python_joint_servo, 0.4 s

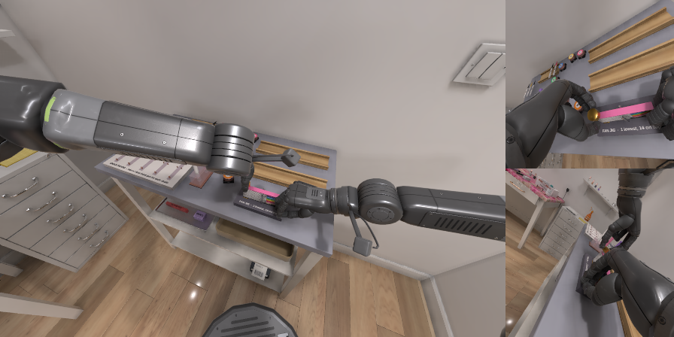R joints 110 77 -120 137 82 -14 -4, 368 -133 33, 20 37 -91, 44 80 42, 0, tips 15 41 121, 24 49 125, 6 48 125, -10 43 56, -22 42 51. L joints 122 14 -106 113 70 -72 96, 448 -43 86, 0 0 -100, -99 16 0, 27, tips 15 -26 124, 24 -68 126, 6 -68 126, -10 -40 66, -22 -39 59. Torso joints 211. Base. Head -8 38. Camera 139 -13 449, 70 -11 -71, -14 -99 2
right.servo_j([1.915, 1.348, -2.102, 2.390, 1.435, -0.242, -0.069])
right.gripper.move(0.000)
right.move_thumb(0.015, 0.041, 0.121)
right.move_index(0.024, 0.049, 0.125)
right.move_middle(0.006, 0.048, 0.125)
right.move_ring(-0.010, 0.043, 0.056)
right.move_little(-0.022, 0.042, 0.051)
left.servo_j([2.124, 0.238, -1.846, 1.967, 1.227, -1.262, 1.671])
left.gripper.move(0.027)
left.move_thumb(0.015, -0.026, 0.124)
left.move_index(0.024, -0.068, 0.126)
left.move_middle(0.006, -0.068, 0.126)
left.move_ring(-0.010, -0.040, 0.066)
left.move_little(-0.022, -0.039, 0.059)
torso.move(0.211)
base.move(0.000, 0.000, 0.000)
head.move(-0.140, 0.662)

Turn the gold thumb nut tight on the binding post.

right.servo_j([1.919, 1.348, -2.098, 2.393, 1.429, -0.247, -0.060])
right.move_thumb(0.015, 0.041, 0.122)
right.move_index(0.023, 0.047, 0.124)
right.move_middle(0.006, 0.047, 0.123)
right.move_ring(-0.011, 0.043, 0.056)
left.servo_j([2.152, 0.001, -1.855, 1.746, 1.474, -1.638, 2.253])
left.gripper.move(0.017)
left.move_thumb(0.015, -0.031, 0.124)
left.move_index(0.024, -0.062, 0.126)
left.move_middle(0.006, -0.062, 0.126)
left.move_ring(-0.010, -0.041, 0.066)
left.move_little(-0.021, -0.039, 0.059)
torso.move(0.209)
